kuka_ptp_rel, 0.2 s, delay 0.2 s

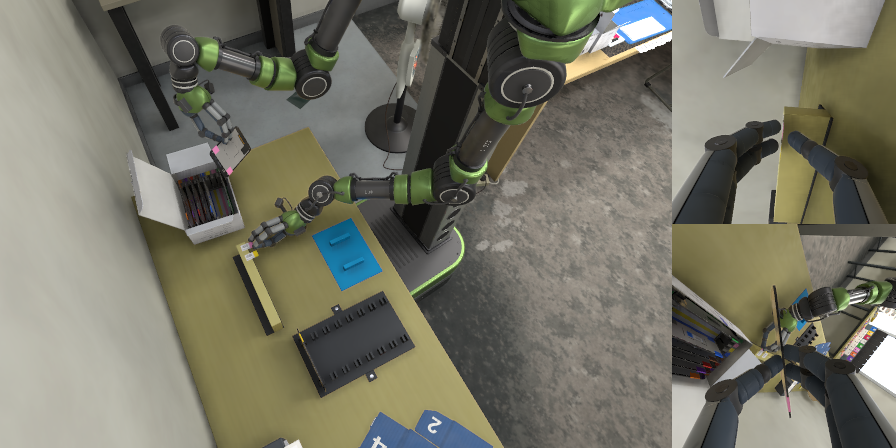R joints 16 19 108 21 -113 -135, 520 -218 1056, -20 70 -69, -67 41 62, 0, tips 0 -8 144, 12 6 146, -12 6 146. L joints -40 -1 78 -44 -45 64, 573 -9 859, 100 0 -1, -1 1 -100, 8, tips 0 13 145, 12 -12 147, -12 -13 146. Torso joints 682. Base. Camera 673 537 1963, -25 -38 -89, -84 55 0

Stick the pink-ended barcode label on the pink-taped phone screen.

L: GRIP(0.0)
L: SET_thumb({thumb_x 0.0, thumb_y -1.2, thumb_z 0.0})
L: SET_index({index_x 0.0, index_y 2.4, index_z 0.0})
L: SET_middle({middle_x 0.0, middle_y 1.2, middle_z 0.0})
